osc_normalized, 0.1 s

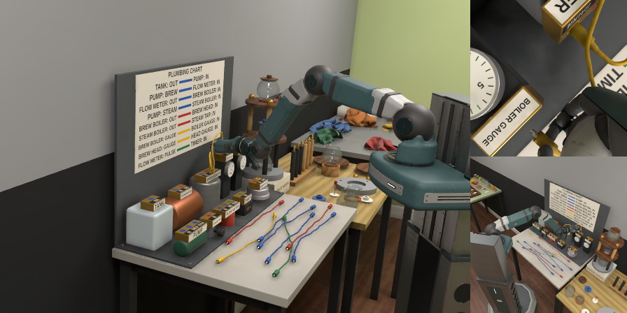R 484 -668 225, -4 -100 -4, 100 -3 -9, 1, tips 18 35 106, 19 56 108, 6 45 63. Base. Camera 850 1425 777, -19 -94 -27, -98 18 6

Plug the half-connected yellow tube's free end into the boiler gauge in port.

[-0.002, 0.004, -0.020, 0.003, -0.026, -0.003, 1.00, -0.001, 0.023, -0.026, 0.003, -0.021, -0.028, 0.000, 0.000, 0.000, 0.000, 0.000, 0.000]
